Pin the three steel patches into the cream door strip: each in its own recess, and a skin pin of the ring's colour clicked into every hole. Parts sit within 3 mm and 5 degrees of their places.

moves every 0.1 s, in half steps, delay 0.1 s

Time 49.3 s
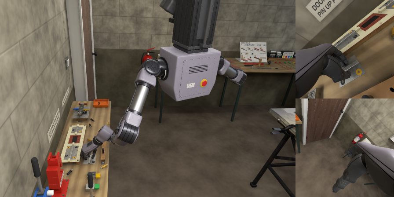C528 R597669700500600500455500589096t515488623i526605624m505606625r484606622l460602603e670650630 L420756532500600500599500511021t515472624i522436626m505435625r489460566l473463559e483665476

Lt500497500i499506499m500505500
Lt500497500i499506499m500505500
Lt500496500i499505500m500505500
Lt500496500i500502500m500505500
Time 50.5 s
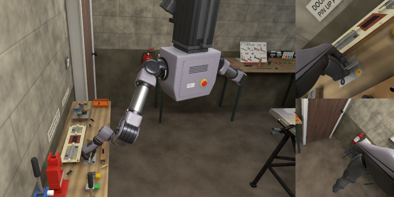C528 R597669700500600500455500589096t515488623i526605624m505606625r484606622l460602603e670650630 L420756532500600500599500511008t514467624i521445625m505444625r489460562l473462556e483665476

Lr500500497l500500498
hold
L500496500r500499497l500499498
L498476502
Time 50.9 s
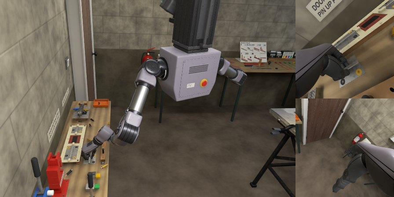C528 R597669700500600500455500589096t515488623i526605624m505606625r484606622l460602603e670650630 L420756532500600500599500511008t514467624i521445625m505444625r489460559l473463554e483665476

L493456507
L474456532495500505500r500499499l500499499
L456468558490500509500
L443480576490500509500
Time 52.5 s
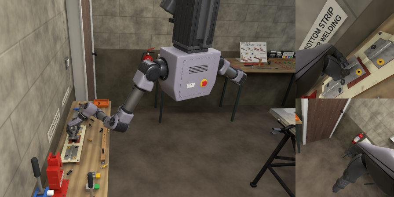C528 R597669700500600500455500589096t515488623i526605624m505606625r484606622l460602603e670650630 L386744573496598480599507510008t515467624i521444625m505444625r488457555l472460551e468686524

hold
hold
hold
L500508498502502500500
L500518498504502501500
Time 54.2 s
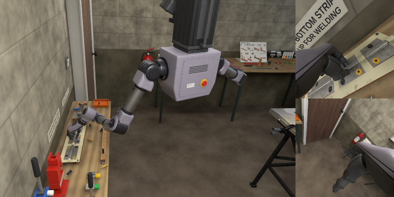C528 R597669700500600500455500589096t515488623i526605624m505606625r484606622l460602603e670650630 L387750573498600499599502510008t514466624i521444626m505444625r488457555l472460551e468685518

L498500498502500500500
hold
hold
hold
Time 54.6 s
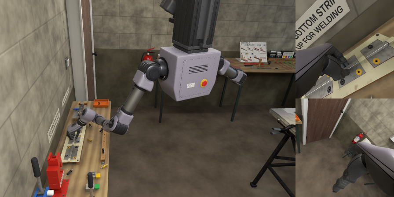C528 R597669700500600500455500589096t515488623i526605624m505606625r484606622l460602603e670650630 L386750573498600502599502510008t515467624i521444626m505444625r488457555l472460551e468684517

Lt502489497i499507498m500505498
Lt499500500i500501500m500501500
Lt500501500i500499500m500499500
hold
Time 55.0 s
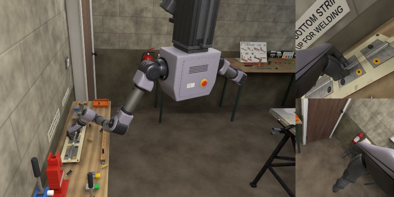C528 R597669700500600500455500589096t515488623i526605624m505606625r484606622l460602603e670650630 L386750573498600502599502510010t514469624i521444626m505444626r488457555l472460551e468684517

Lt500500499i500499500m500499500
Li500499500m500499500
Lt500502500i500498500m500497500
Lm500498500
Lt500501500
Lt500499500i500497499m500498499r500502504l500501504
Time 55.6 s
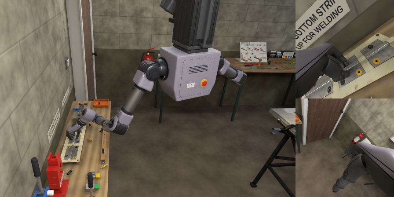C528 R597669700500600500455500589096t515488623i526605624m505606625r484606622l460602603e670650630 L386750573498600502599502510015t514471624i522441626m505440626r488457555l472460551e468684517

Lr500501505l501502505
Lt501498501i500498500m500498500r500500506l501502506
Lr500501506l500501504
L500494500l500500503
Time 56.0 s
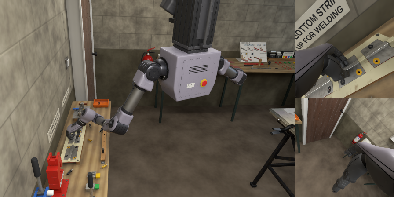C528 R597669700500600500455500589096t515488623i526605624m505606625r484606622l460602603e670650630 L386750573498600502599502510016t515470624i522438625m505438625r488458560l473462556e468684517

L500484500t500499500
L500476500
L500478500r500500501
L500484500
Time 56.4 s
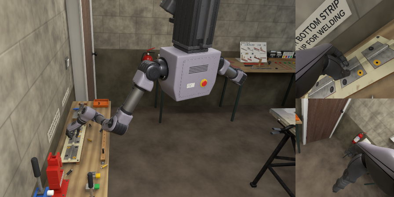C528 R597669700500600500455500589096t515488623i526605624m505606625r484606622l460602603e670650630 L386747573498600502599502510016t515469625i522438626m505438625r489460565l473462559e467683515

hold
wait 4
Lt500501500i500498500m500501500
Lt499510502i501487503m500508494
Lt500525502i503472503m500518476
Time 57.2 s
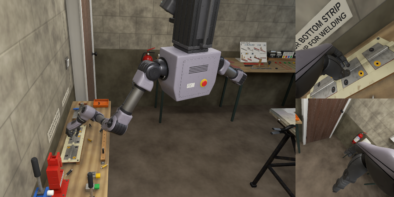C528 R597669700500600500455500589096t515488623i526605624m505606625r484606622l460602603e670650630 L386746573498600502599502510016t515469625i522438626m505438625r489460565l473462559e466682514

Lt500536499i503464499m500517460r500500501
Lt501533497i503472496m500508461
Lm500501478
Lm500501492
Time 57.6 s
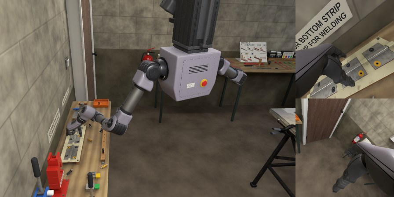C528 R597669700500600500455500589096t515488623i526605624m505606625r484606622l460602603e670650630 L386746573498600502599502510059t515503625i525401626m505458585r489460566l473462559e466682514

Lt500503499m500500495
hold
L508500501502490500500t500493501i500503501m500499498
L522500502506474501500t500489501i500507501
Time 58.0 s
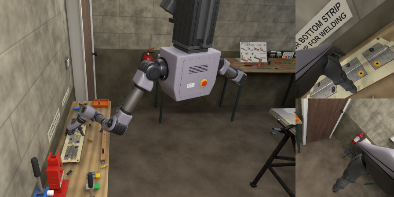C528 R597669700500600500455500589096t515488623i526605624m505606625r484606622l460602603e670650630 L386746573498600502599502510071t515512623i526396625m505457575r489460566l473462559e466682514

L538502502510460504500t500487501i499510501
L546504501512448504500t500489500i499510500
L550504504512444504500t499489500i499510499
L546502503512448504500t499489500i499510500
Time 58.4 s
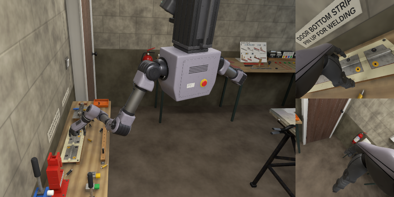C528 R597669700500600500455500589096t515488623i526605624m505606625r484606622l460602603e670650630 L394746573495600508592502538051t515498624i525407626m505457574r489460566l473462559e472686517

L544502503512450504500t500489500i499510500
L546504503512450504500t500489500i499510500
L550504504512446504500t500490500i499510500
L552504504512442504500t500492500i499511500
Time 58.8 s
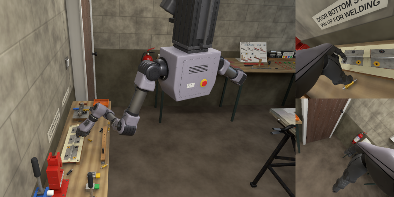C528 R597669700500600500455500589096t515488623i526605624m505606625r484606622l460602603e669650630 L402746574488598513574500567034t515486624i524418626m505457574r489460566l473462559e480690523

L544508505510450504500t500493500i499511500
L530518503508466503500t500493500i499506500
L516522501504482501500t500497500i499505500
Lt500497500
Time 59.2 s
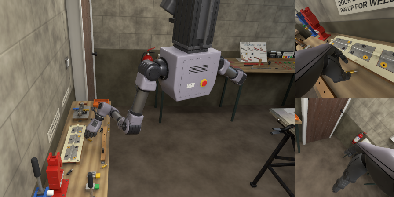C528 R597669700500600500455500589096t515488623i526605624m505606625r484606622l460602603e670650630 L413748575479597515542495591015t515475624i522432626m505457574r489460566l473462559e486693529

L502502500500498500500t500496499i499507498m500500499r500500499
Lt500499500i500501500m500499500
Lm500499500
Lm500500501
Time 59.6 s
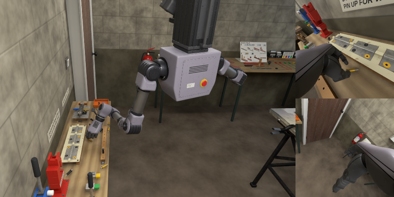C528 R597669700500600500455500589096t515488623i526605624m505606625r484606622l460602603e670650630 L414750575478597515538494592009t515471624i522438625m505456574r489460566l473462559e487693530

Lr500500501
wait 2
L500518500
L500536502500498498500
L500536502
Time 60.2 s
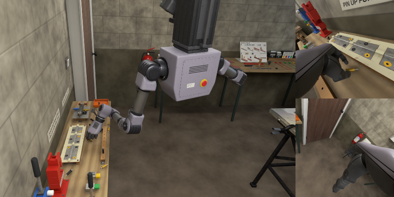C528 R597669700500600500455500589096t515488623i526605624m505606625r484606622l460602603e670650630 L414753575479597515538494592011t515472624i522436626m505456575r489460566l473462559e487693530

L498526500
L500512498
hold
hold
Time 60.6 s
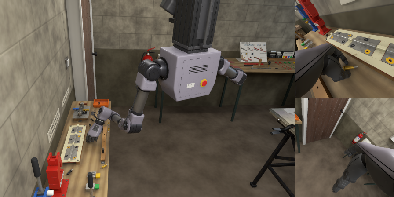C528 R597669700500600500455500589096t515488623i526605624m505606625r484606622l460602603e670650630 L413757575479597515537494593011t515472624i522436626m505456575r489460566l473462559e487694532

Lt500498500i500503500
Lt500494500i499506500
hold
Lt500495500i499507500
L500502502t500495500i499507500
Lt500495500i499507499
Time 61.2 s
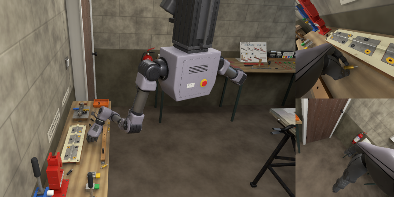C528 R597669700500600500455500589096t515488623i526605624m505606625r484606622l460602603e670650630 L413757575479597515537494593003t515467624i522441626m505456575r489460566l473462559e487694532

Lt501498499i500505498m500500499
Lt501494497i499508496m500500498r500500498l500500499
Lt501491497i499510496m500500497r500500497l500500497
Lm500500497r500500497
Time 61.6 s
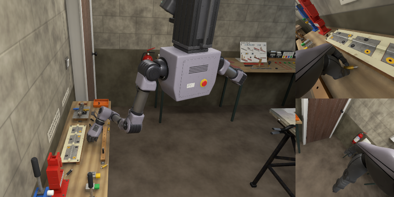C528 R597669700500600500455500589096t515488623i526605624m505606625r484606622l460602603e670650630 L413757575479597515537494593001t515466624i521444626m505456574r489460566l473462559e487694532

Lt502493498i500506498m500500497r500500497l500500498
Lt502494498i499505498m500500497r500500497l500500498
Lt502495499i500504499m500500497r500500497l500499498
L500498500r500499498
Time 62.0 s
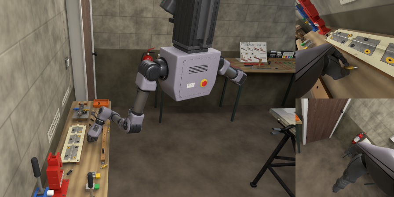C528 R597669700500600500455500589096t515488623i526605624m505606625r484606622l460602603e670650630 L413757575479597515537494593000t514466624i521445626m505456570r489459562l473462556e487694533

L502480498496502499500
L505464495488506498500
L514466490474516496500
L523480485459528491500
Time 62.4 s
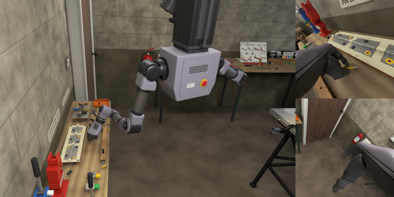C528 R597669700500600500455500589096t515488623i526605624m505606625r484606622l460602603e670650630 L414753575480597511539497592001t515466624i521444626m505456568r488459560l473461554e487694532

L529486482451532488500
L527488482449532490500t501494498i499507497
L527488482449532490500t501493498i499508497m500500499
L529490482451532490500t502492498m500500498r500500499l500500499
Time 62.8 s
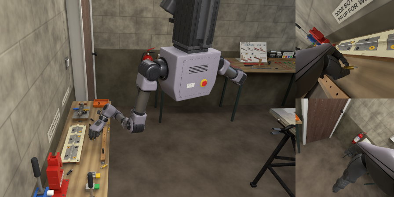C528 R597669700500600500455500589096t515488623i526605624m505606625r484606622l460602603e670650630 L420749570487597481560523577000t514466624i521444626m505456568r488459560l473461554e492695536

L527490482453532490500t502491497i499508497m500500497r500499498l500499498
L527492482455530489500t502490497r500499497
L527492482455530491500i499509497m500499498l500499498
L530492480455530491500m500499498
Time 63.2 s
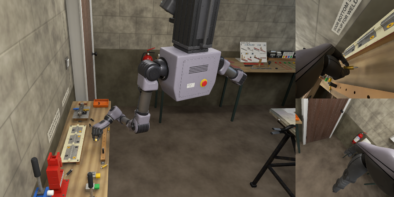C528 R597669700500600500455500589096t515488623i526605624m505606625r484606622l460602603e670650630 L426746565486586451577540549000t514465624i521444626m505456565r488458558l472460552e499696537

L530492480455530491500
L530492479451532490500t503494498i500506497
L532492477451532490500t503493498i500507497m500500501l500500501
L532494477451532488500t502492498i499508497
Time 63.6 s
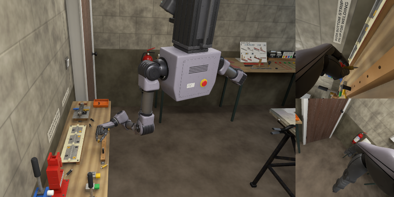C528 R597669700500600500455500589096t515488623i526605624m505606625r484606622l460602603e670650630 L432743560477565428588545513000t514465624i521444626m505455563r488458557l472460551e506696533

L532494477451532488500t502491497i499509497
L530496477453530490500t502493498i500506498
L521510483467522493500t502494498r500500501
L512522490481514495500t502495499i500505499m500501501l500501501
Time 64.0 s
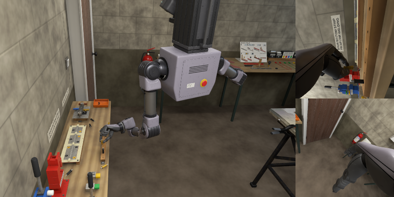C528 R597669700500600500455500589096t515488623i526605624m505606625r484606622l460602603e670650630 L438741554463539416590536476000t515465624i521444626m505455564r488458557l472460552e514695526

L505516497492506499500m500501502r500501502
Lm500501503r500501502l500501502
Lt501495499m500500502r500501502
L500500500
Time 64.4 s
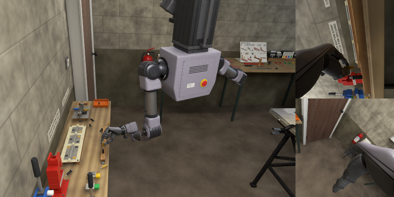C528 R597669700500600500455500589096t515488623i526605624m505606625r484606622l460602603e670650630 L440744553458532415589531468000t515466624i521444626m505456566r488458559l473461553e515695525

hold
hold
L500506500499500496500
L502510500497500491500
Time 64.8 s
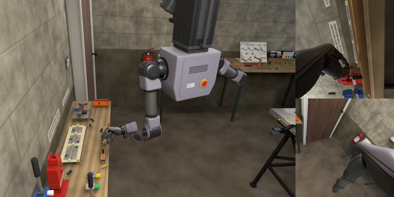C528 R597669700500600500455500589096t515488623i526605624m505606625r484606622l460602603e670650630 L440744553458532415589531468001t515466624i521444626m505456567r488459560l473461554e515695525

L502510500
L500510500
hold
hold
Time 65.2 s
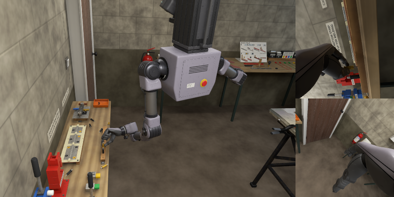C528 R597669700500600500455500589096t515488623i526605624m505606625r484606622l460602603e670650630 L440746553459532415590528468001t515466624i521444626m505456567r488459560l473461554e515695525

hold
L500502500
L500504500
L500506500
L500508500
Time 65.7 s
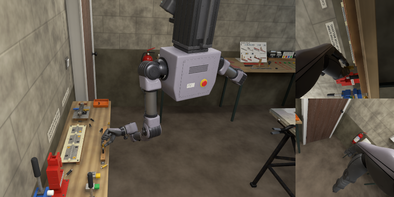C528 R597669700500600500455500589096t515488623i526605624m505606625r484606622l460602603e670650630 L440747553459532415590528468001t515466624i521444626m505456567r488459560l473461554e515695526

L500508500
L500508500
L500506500
hold
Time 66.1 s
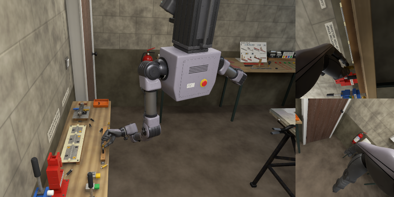C528 R597669700500600500455500589096t515488623i526605624m505606625r484606622l460602603e670650630 L440749553459532415590528468001t515466624i521444626m505456567r488459560l473461554e514695526

hold
L500502500t501496499i500504499
L500504500t500499500i500501500
Lt500501500i500499500
hold
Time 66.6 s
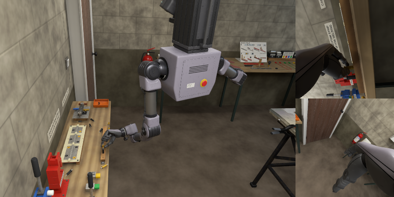C528 R597669700500600500455500589096t515488623i526605624m505606625r484606622l460602603e670650630 L440749553459532415590528468001t515466625i521443627m505456567r488459560l473461554e514695527

Lt500501500i500499500
L500496500t500501500i500499500
L500478500t500503500i500497500
L501460504502500500500t501506500i501493499m500500502r500500502l500501502
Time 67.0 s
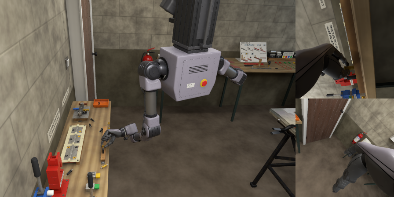C528 R597669700500600500455500589096t515488623i526605624m505606625r484606622l460602603e670650630 L440748553459532415590528468004t515468625i521442627m505456567r488459560l473461554e514695527

L499460530517496497500i501493499m500500504r500501504l500501503
L496470562535490494500t500503500m500500505r500501505l500501504
L494484584548488490500i500498500m500500504
L493496590555488489500t500499500m500500503r500500502l500500502
